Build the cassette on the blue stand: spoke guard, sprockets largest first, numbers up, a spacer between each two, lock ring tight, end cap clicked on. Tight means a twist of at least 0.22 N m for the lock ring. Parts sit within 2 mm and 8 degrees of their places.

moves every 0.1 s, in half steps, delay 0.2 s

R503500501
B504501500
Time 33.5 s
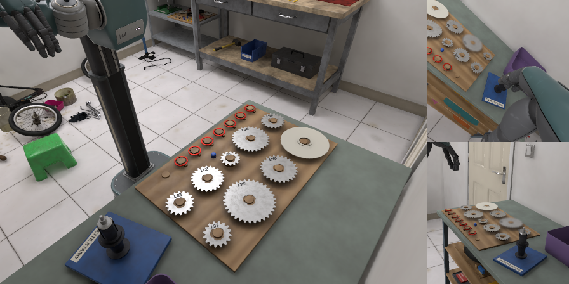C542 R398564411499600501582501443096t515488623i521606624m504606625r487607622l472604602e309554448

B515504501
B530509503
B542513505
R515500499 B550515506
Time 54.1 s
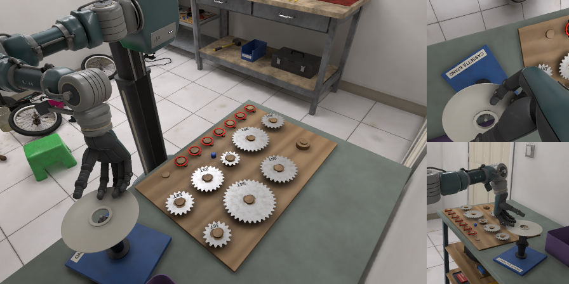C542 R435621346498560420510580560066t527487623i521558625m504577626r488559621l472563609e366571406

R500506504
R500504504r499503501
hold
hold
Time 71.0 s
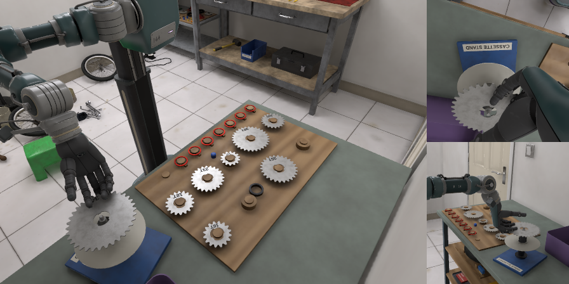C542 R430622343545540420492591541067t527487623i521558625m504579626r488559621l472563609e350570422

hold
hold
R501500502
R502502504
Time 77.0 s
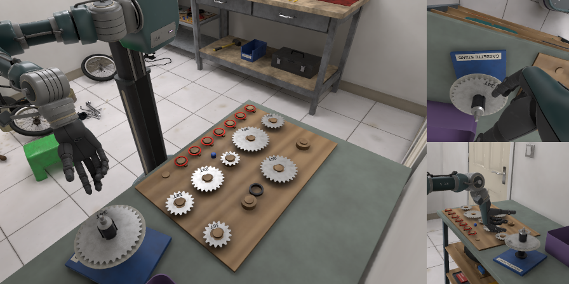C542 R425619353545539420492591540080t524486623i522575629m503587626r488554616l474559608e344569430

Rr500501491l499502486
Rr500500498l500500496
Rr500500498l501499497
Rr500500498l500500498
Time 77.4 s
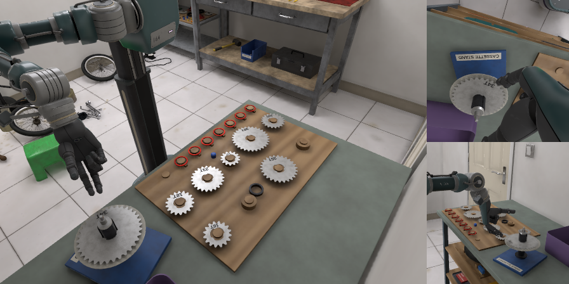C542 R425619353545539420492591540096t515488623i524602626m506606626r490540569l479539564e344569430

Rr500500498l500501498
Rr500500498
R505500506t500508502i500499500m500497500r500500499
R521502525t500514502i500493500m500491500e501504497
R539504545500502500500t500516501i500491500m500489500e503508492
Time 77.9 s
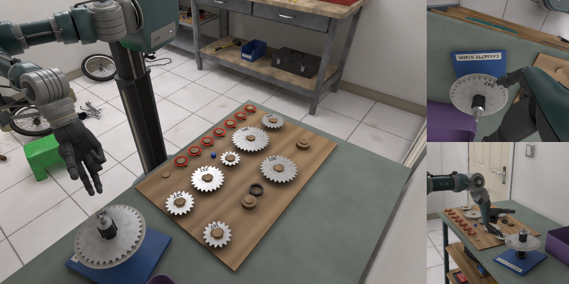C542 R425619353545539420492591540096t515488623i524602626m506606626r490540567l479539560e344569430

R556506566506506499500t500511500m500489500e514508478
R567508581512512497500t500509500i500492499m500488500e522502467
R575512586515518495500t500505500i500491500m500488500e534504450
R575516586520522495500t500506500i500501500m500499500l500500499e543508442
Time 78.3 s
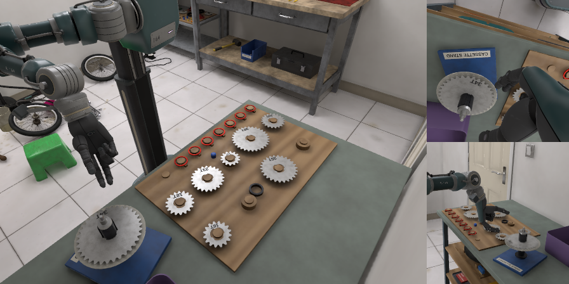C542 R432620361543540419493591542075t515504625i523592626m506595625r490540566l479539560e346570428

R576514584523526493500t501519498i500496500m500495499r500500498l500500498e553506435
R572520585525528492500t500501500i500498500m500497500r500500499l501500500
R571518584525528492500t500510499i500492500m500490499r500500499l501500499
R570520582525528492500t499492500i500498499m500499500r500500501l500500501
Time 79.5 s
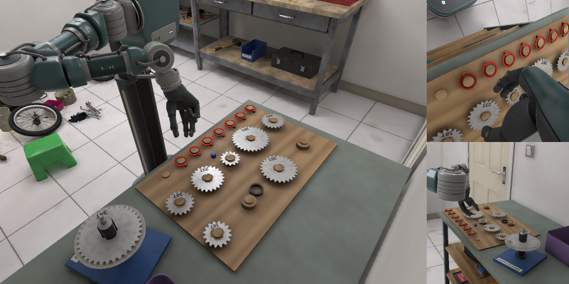C542 R474633411509575434538559571057t515511624i523583625m506583625r490540566l478539560e390574393

R561520571524528491500
R561518571525528492500
R561518573527528492500
R561520573527528492500
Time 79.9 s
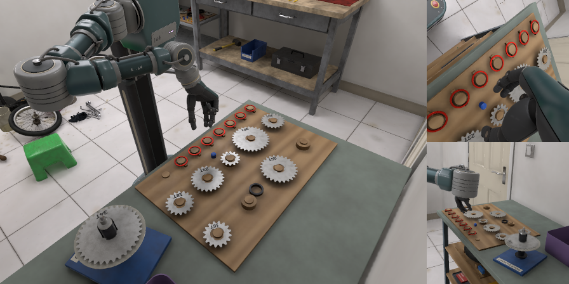C542 R485637425502584446554545571057t515511624i523583625m506583625r490540566l478539560e408576389

R562520574524528491500
R563520576524528491500
R564522578525528492500
R566524577525528492500e569540520
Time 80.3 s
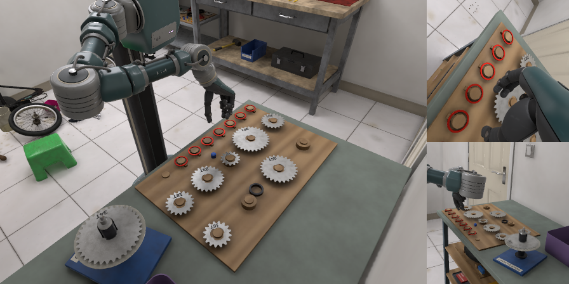C542 R498642440496593463570529565057t515511624i523583625m506583625r490540566l478539560e424582390

R567524579524526491500e568542525
R567524581523526491500e565548529
R566522582523524491500e567550539
R564522578521522492500
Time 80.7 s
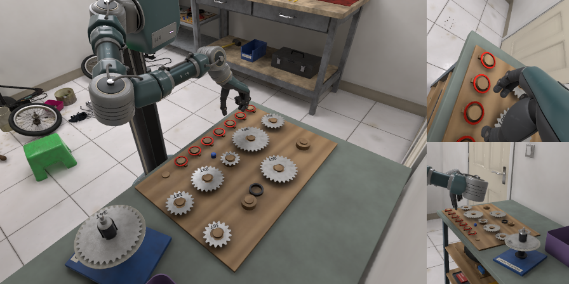C542 R514647459496598483585513552057t515511624i523583625m506583625r490540566l478539560e440591394

R553518565515518495500
R537514549511514495500
R519508526
hold
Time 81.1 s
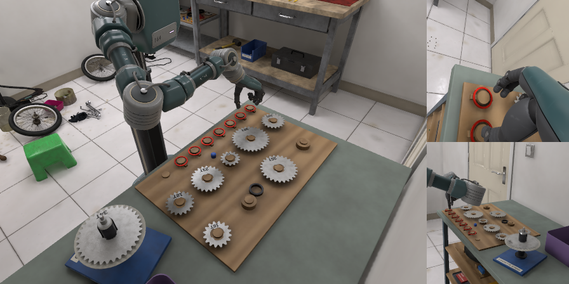C542 R527652475498600497592503539057t515511624i523583625m506583625r490540566l478539560e453601402

R499498503
hold
R499502503
R498516505
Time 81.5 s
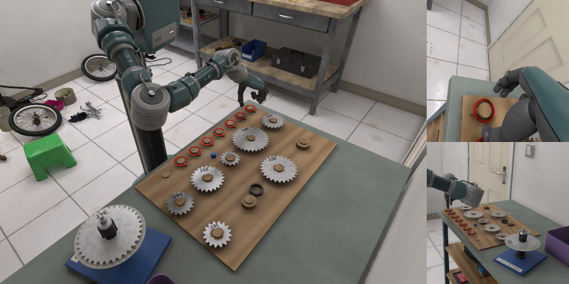C542 R530653478500600500593500536057t515511624i523583625m506583625r490540566l478539560e455604404

R497528508
R497528508
R498520505
R499512503
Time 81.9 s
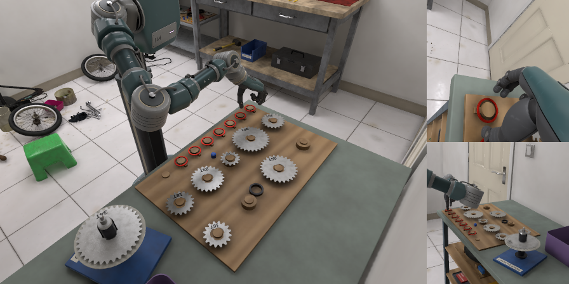C542 R529655478500600500593500536057t515511624i523583625m506583625r490540566l478539560e455605405

hold
hold
hold
hold
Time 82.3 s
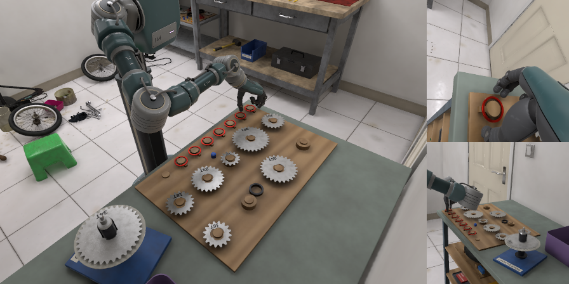C542 R529659479500600500593500536057t515511624i523583625m506583625r490540566l478539560e454607405

hold
hold
R497500504
hold
R499500503
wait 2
R499504503
R499508503
R499510503
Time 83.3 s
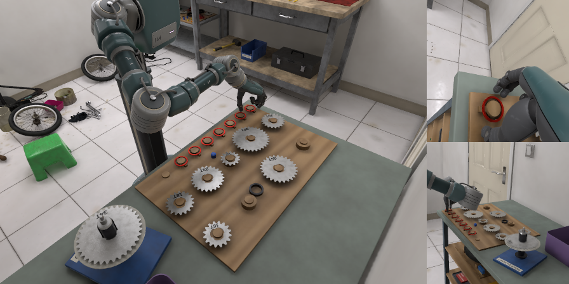C542 R529659479500600500593500536057t515511624i523583625m506583625r490540566l478539560e454607405

R499510503
R499510503
R499500503
hold
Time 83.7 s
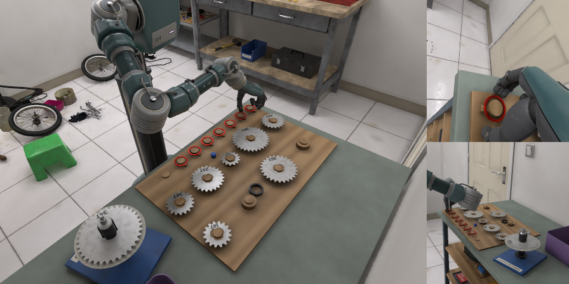C542 R529660479500600500593500536057t515511624i523583625m506583625r490540566l478539560e454608406

hold
hold
hold
hold
Rm500500501
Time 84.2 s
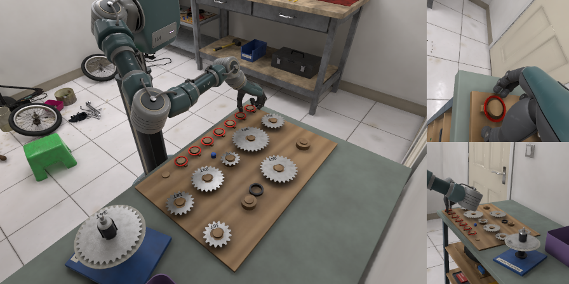C542 R529660479500600500593500536057t515511624i523583625m506583625r490540566l478539560e454608406

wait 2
R499500503t500506500i500494500m500495500
Rt500512500i500488500m500489499
Rt500512500i500488500m500488499
Rt500504500i500499500m500498500l501500499
Rt501508499i500499500m500498500r500500498l501500498
Rt501514497i499496499m500496498r500500497l501500497
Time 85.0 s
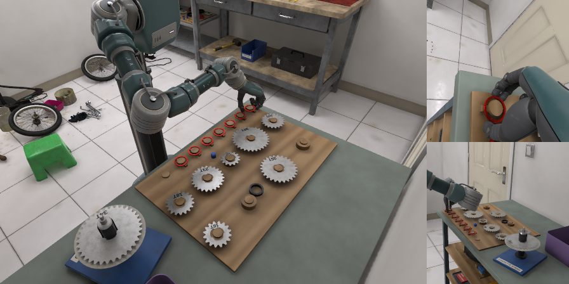C542 R529660479500600500593500536040t515519624i524573625m506573625r490540566l478539560e454608406

Rm500494498r500500497
Rt500512498i499492499m500491498r500500497l501500497
Rr500500497
Rr500500497l500500498
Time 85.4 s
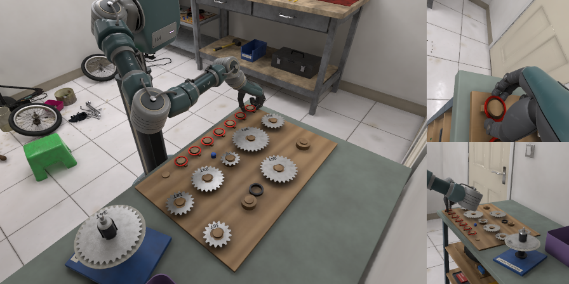C542 R529660479500600500593500536037t516522624i523574625m506574625r490540564l479539557e454608406

Rt500513498i500494499r500500497l500500498
R497488499t500509498i500497499m500495498l500500498
R492466493r500501497l500501498
R481450474l500501498
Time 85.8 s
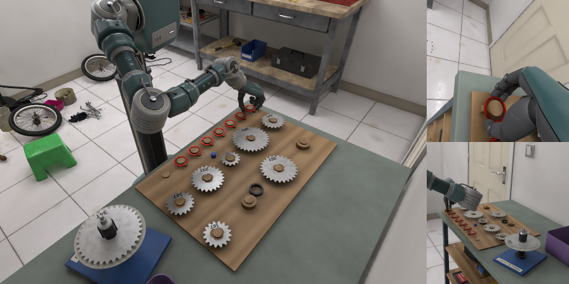C542 R529660479500600500593500536037t515521624i523572625m506573625r490540560l479539555e454608406

R462450445500502500500m500495499
R447458421
R439466409t501509499r500501499l500501499
R438472408t501510499i499496500m500494499e391450457
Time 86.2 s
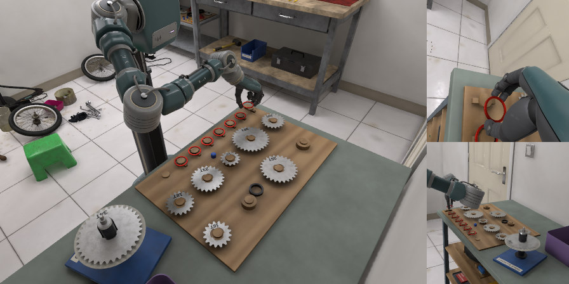C542 R525652473500600500594500535037t515521624i524572625m506573625r490540557l478540552e448603401

R439472409500502500500r499502499e389446467
R440472411
R439474409i500496499
R439474409501502502500r500501500
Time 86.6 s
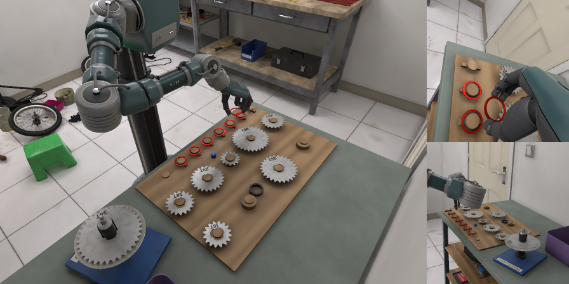C542 R512645453501600500594499534037t515521624i523573625m507573625r490542556l478541551e426593392

R438472408
R441472409500502500500
R441474409
R439472409500502500500
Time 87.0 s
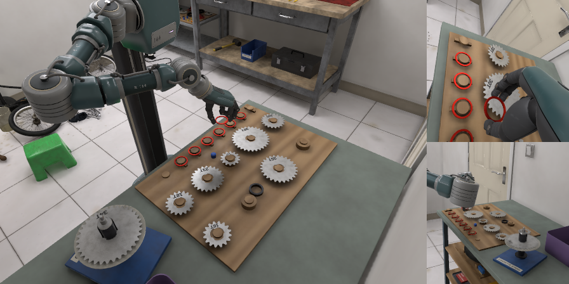C542 R499640433500600501594500533037t515521624i524572625m507573625r490543556l478541551e402583391

R439472409
R439472409500502500500
R439474409
R439472409
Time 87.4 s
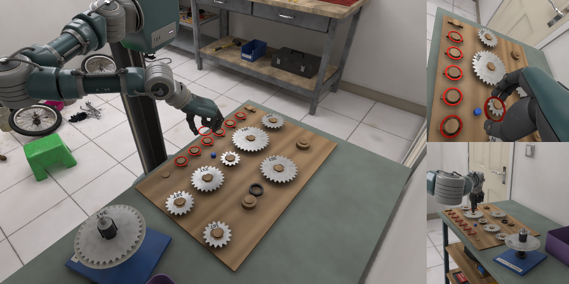C542 R487634413501600501595499532037t515521624i524572625m507573625r490543556l478541551e384576396

R441472409500502500500
R441472409
R439472409
R439472409500502500500
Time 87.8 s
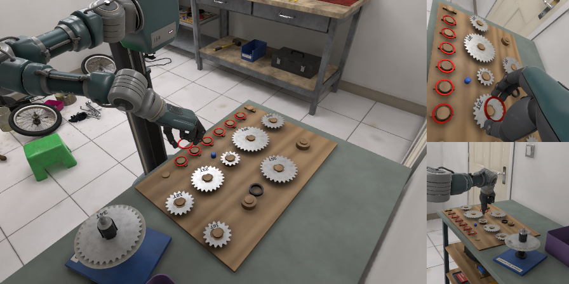C542 R474629393501600501595499530037t515521624i524572625m507573625r490543556l478541551e373571401

R438472408
R439474409
R439474409
R440478407500502500500
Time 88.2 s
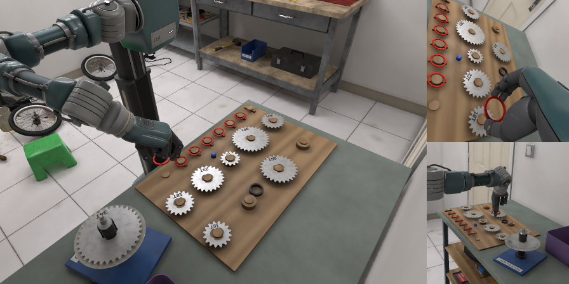C542 R461623373501600501596499529037t515521624i524572625m507573625r490543556l478541551e368569404

R440482407
R441490409t502511498m499494498
R440498411498502501500t502512497i499495499m499493497
R449512425t502514497m499492497
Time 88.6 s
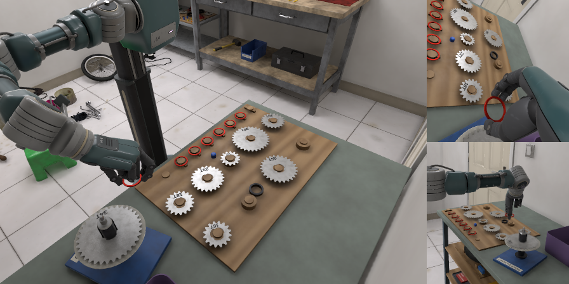C542 R448619353501600502596498528037t515521624i524572625m507573625r490543556l478541551e371570403

R464526448t501513497m500493498
R483526473t500513497
Rt500511498m500494499
R499502503t499509499i500497500m500495499
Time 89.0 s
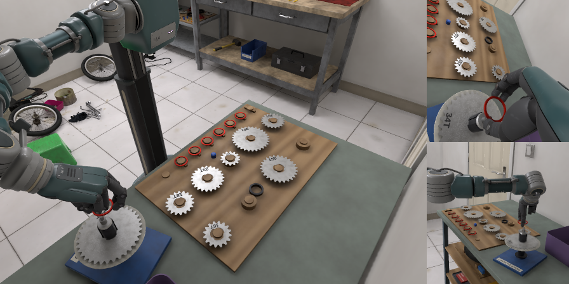C542 R438621337501600502596498527037t516521624i524572625m506573625r490543556l478541551e377573399

R498498505
hold
hold
R500506504
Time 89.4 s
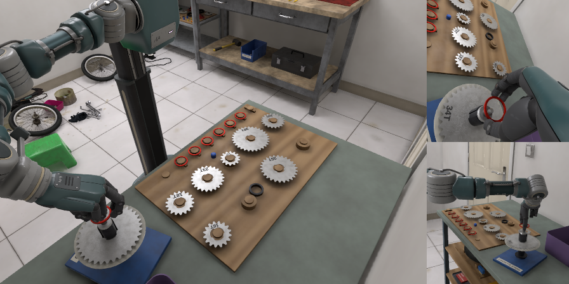C542 R437623336501600501596499527037t515521624i524573625m506573625r490543556l478541551e378573398

R498514505
R495518504
R495518504
R499518503
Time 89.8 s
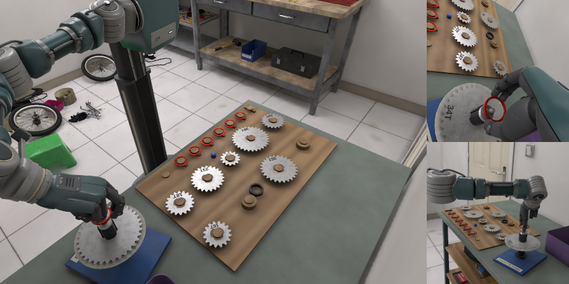C542 R437625336500600501596499527037t515521625i524573625m506573625r490543556l478541551e378573398

R500516504
R500510504
hold
hold
